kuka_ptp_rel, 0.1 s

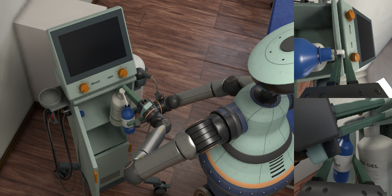R joints 51 -19 -106 28 27 40 -132, 420 300 941, 9 100 -1, 97 -9 -20, 53. L joints 19 47 -63 111 -67 -77 18, 497 268 1045, 94 26 20, -20 -2 98, 11. Torso joints 448. Camera -436 805 2414, 49 -35 -80, -51 -86 5

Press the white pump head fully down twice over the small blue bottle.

R: GRIP(47.8)
L: GRIP(0.0)
